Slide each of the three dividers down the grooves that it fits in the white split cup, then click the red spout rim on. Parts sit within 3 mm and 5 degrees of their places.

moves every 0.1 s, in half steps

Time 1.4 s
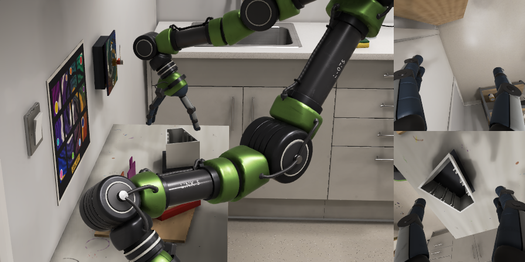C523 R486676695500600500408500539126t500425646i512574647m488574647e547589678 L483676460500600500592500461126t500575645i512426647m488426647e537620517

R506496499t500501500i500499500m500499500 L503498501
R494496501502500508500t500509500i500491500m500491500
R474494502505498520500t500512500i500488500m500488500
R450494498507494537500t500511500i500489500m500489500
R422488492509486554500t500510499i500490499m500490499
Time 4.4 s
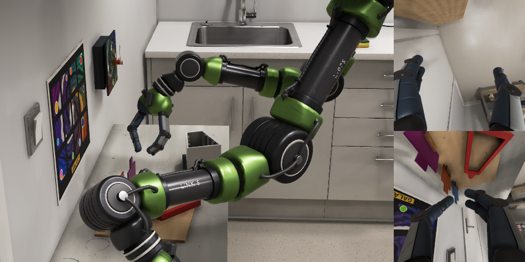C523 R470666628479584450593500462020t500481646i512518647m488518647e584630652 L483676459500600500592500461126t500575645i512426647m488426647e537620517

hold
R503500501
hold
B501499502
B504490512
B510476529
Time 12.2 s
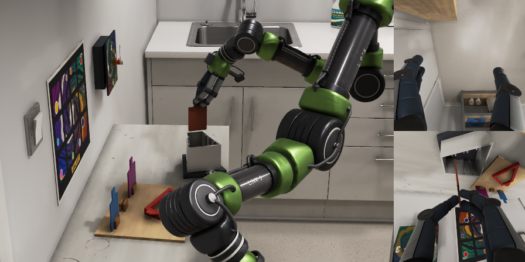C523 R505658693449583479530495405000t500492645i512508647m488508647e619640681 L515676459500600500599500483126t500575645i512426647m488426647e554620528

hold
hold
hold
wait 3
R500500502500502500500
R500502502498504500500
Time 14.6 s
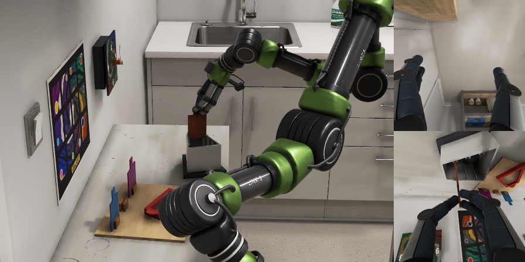C523 R504664693448583481526494404000t500492645i512508647m488508647e621640681 L515676459500600500599500483126t500575645i512426647m488426647e554620528

R504548501
R504558501
R502558501
R502554501
R502544501t500505499
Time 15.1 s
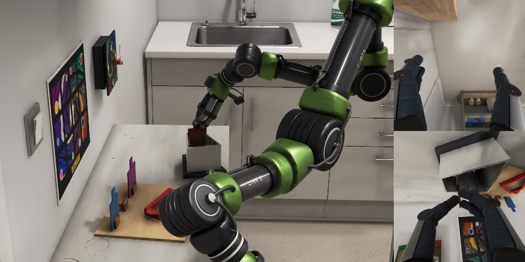C523 R504676693448583481526494404000t500492645i512508647m488508647e623640681 L515676459500600500599500483126t500575645i512426647m488426647e554620528

R503534503t500504499i500495498m500496498
R502520501t500502499i500498499m500499499
Rt500500499i500501500m500501500
Rt500498499i500502500m500502500
Rt500497500i500504500m500503500
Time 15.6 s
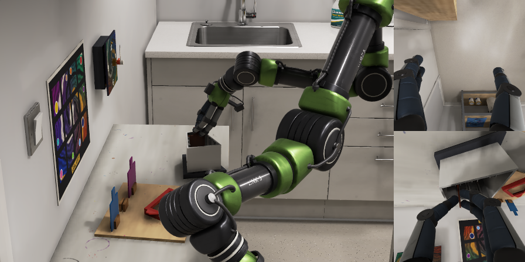C523 R504680693448583481526494404001t500490645i512509647m488509647e624640681 L515676459500600500599500483126t500575645i512426647m488426647e554620528

Rt500496500i500505500m500504500
Rt500491500i500509500m500509500
hold
hold
hold
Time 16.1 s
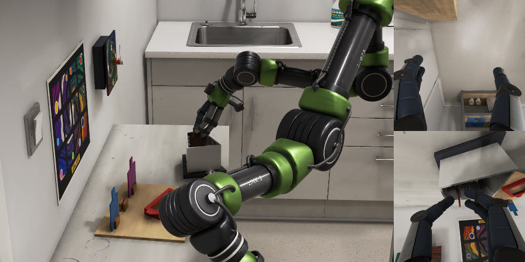C523 R504680693448583481526494404019t500481645i512518647m488518647e624640681 L515676459500600500599500483126t500575645i512426647m488426647e554620528

hold
hold
R503480503
R502460501
R496438491500498500500
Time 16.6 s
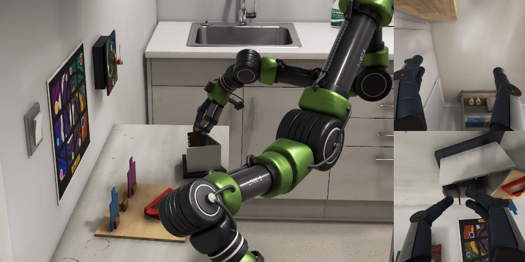C523 R504678693448583481526494404021t500481645i512519647m488519647e624640681 L515676459500600500599500483126t500575645i512426647m488426647e554620528

R485432473500494500500
R465446436500484500500
R444470402500476500500
R431488379500462500500
R426496369502454501500
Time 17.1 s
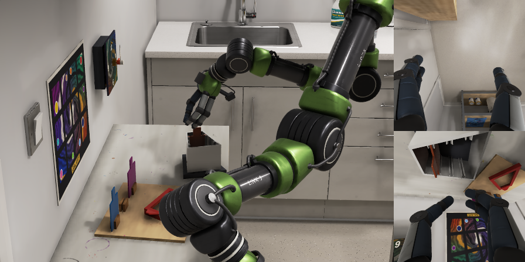C523 R496668679451583475538495408021t500481645i512519647m488519647e614641682 L515676459500600500599500483126t500575645i512426647m488426647e554620528

R426498367502446501500
R425498365500444502500
R425496365500442502500
R425496365501442504500
R425498365501442504500
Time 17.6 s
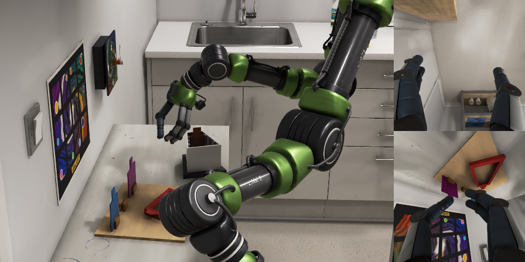C523 R480668650464584459571497430021t500481645i512519647m488519647e596639678 L515676459500600500599500483126t500575645i512426647m488426647e554620528

R423498366501444504500
R423498366500444502500
R423496366500444502500
R423496366501444504500
R424496368501448504500
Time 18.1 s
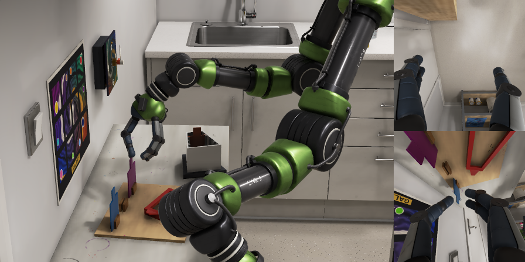C523 R464668621482584449593498464021t500481645i512519647m488519647e573632669 L515676459500600500599500483126t500575645i512426647m488426647e554620528

R430500375499458504500
R437506389499470502500
R457518422499482502500
R475528455
R492526483
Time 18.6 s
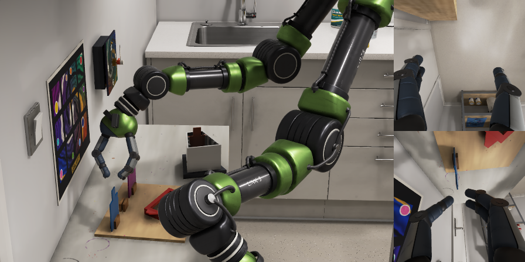C523 R452671600492584446599499485021t500481645i512519647m488519647e555619659 L515676459500600500599500483126t500575645i512426647m488426647e554620528

hold
hold
hold
hold
R500510502
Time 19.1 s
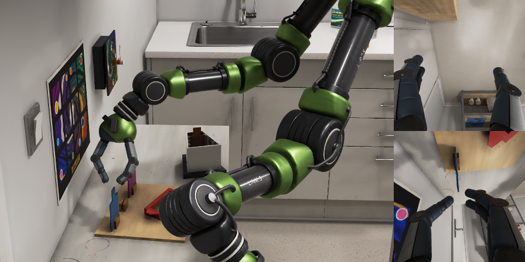C523 R452673599492584446599500485021t500481645i512519647m488519647e554618659 L515676459500600500599500483126t500575645i512426647m488426647e554620528

R499522502
R499532502
R500536502t500504500i500496499m500496499
R503534503t500503499i500497499m500497499
R503530503t500502500i500496500m500496500
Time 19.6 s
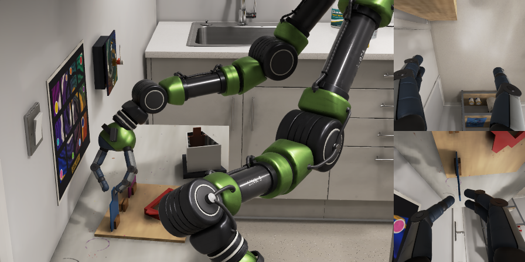C523 R451680599492584446599500485016t500483645i512517646m488516646e553617658 L515676459500600500599500483126t500575645i512426647m488426647e554620528

Rt500502500i500498500m500498500
R502508501t500504499i500496499m500497499
Rt500501500i500499500m500499500
Rt500503499i500497499m500497499
Rt500503501i500496501m500497501
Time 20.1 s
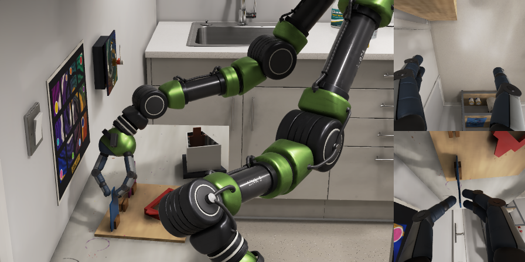C523 R451682599492584446599500485010t500486645i512513646m488514646e552616658 L515676459500600500599500483126t500575645i512426647m488426647e554620528

Rm500496501
Rt500503501i500496501m500496501
Rt500504500i500494500m500495500
Rt500505500i500494500m500494500
Rt500503500i500498499
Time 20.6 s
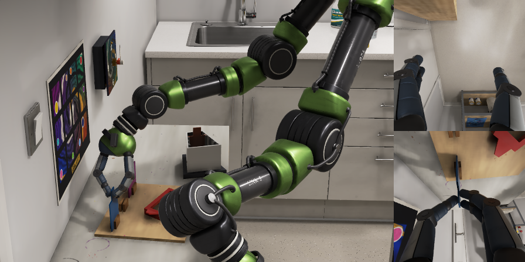C523 R451682599492584446599500485000t500490646i512508648m488508647e552616658 L515676459500600500599500483126t500575645i512426647m488426647e554620528

Rt500503498i500497498m500498498
Rt500506497i500495497m500497497
hold
Ri500494498m500495499
Rm500495499
hold
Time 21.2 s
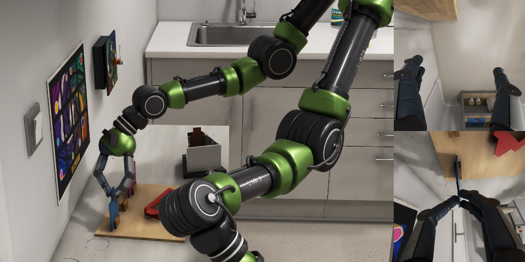C523 R451682599492584446599500485000t500491645i512507647m488507647e552616658 L515676459500600500599500483126t500575645i512426647m488426647e554620528

R504484501
R504464501
R505438503
R506414507
R520410532500506500500
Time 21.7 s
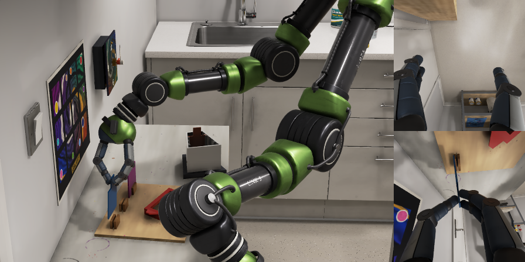C523 R451674599492584446599500485000t500491645i512507647m488507647e554618659 L515676459500600500599500483126t500575645i512426647m488426647e554620528

R545422572500514500500
R571446611500528498500
R586460632500540498500
R592468641500550498500
R592472641500556498500
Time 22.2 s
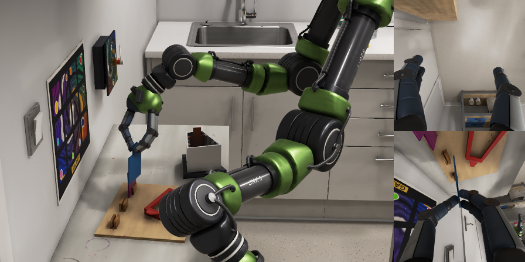C523 R466661623479584450592499461000t500491645i512507647m488507647e572631669 L515676460500600500599500483126t500575645i512426647m488426647e554620528

R592474641500560498500
R592474641499560496500
R592474641497560497500
R591474641498560499500
R591474641500562498500
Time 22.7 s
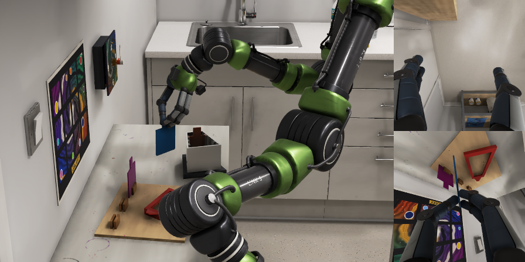C523 R484656652461583461567497426000t500491645i512507647m488507647e595639678 L515676459500600500599500483126t500575645i512426647m488426647e554620528

R591474641500562498500
R590476639500560498500
R587478636500556498500
R577492620500546498500
R561514595500536498500
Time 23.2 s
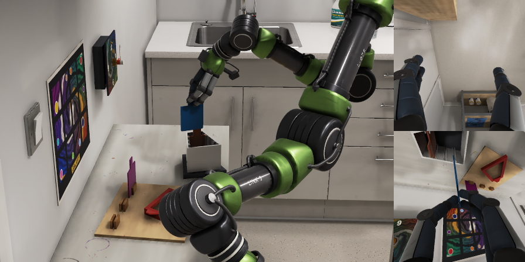C523 R501652680449583478533496406000t500491645i512507647m488507647e612641682 L515676459500600500599500483126t500575645i512426647m488426647e554620528

R542536566500524498500
R523548538
R513544520500506500500
hold
hold
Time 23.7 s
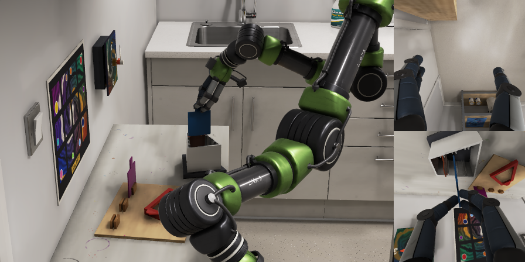C523 R505659686448584482526495403000t500491645i512507647m488507647e620640682 L515676459500600500599500483126t500575645i512426647m488426647e554620528

R502502501
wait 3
R502500501
R502502501
R502504501498500500500
R500506502496500501500
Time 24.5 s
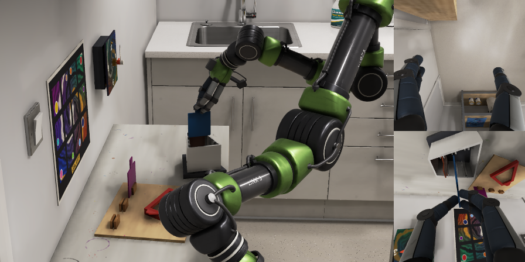C523 R505660686448584482525495403000t500491645i512507647m488507647e621640682 L515676459500600500599500483126t500575645i512426647m488426647e554620528

R500508502
R502510501
R502512501
R502512501
R502512501
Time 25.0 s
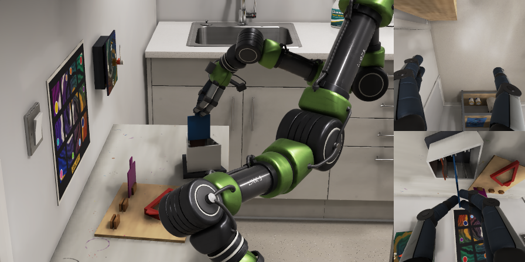C523 R505662686448583481525494403000t500491645i512507647m488507647e621640682 L515676459500600500599500483126t500575645i512426647m488426647e554620528

R502512501
R502512501
hold
hold
hold
